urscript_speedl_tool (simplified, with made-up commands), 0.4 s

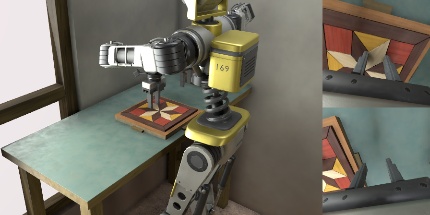R 123 687 1648, 0 100 0, 62 0 79, 46. L -26 738 1515, -1 100 0, 62 0 79, 38. Base. Camera 782, 0 45 89, 100 -1 0

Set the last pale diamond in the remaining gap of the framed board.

right: speedl(in_tool([0.000, 0.000, 0.000, 0.00, 0.00, 0.00]), a=5)
right: rq_move(147)
left: speedl(in_tool([-0.002, -0.001, 0.001, 0.00, -0.02, 0.00]), a=5)
left: rq_move(132)
set_base([0.000, 0.000, 0.000])
